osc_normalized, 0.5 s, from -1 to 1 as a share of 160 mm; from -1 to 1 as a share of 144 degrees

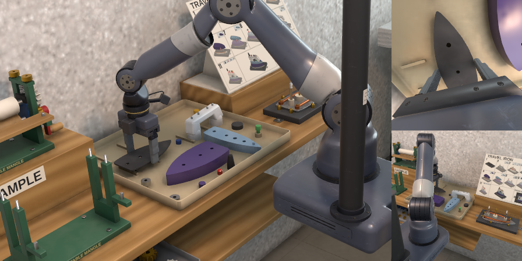R 518 281 39, 0 0 -100, -100 -8 0, 83. Base. Camera -758 1189 850, 68 -59 -44, -68 -73 -8

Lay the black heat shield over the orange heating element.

[-0.105, -0.297, 0.351, 0.000, 0.000, 0.000, -0.34, 0.000, 0.000, 0.000]
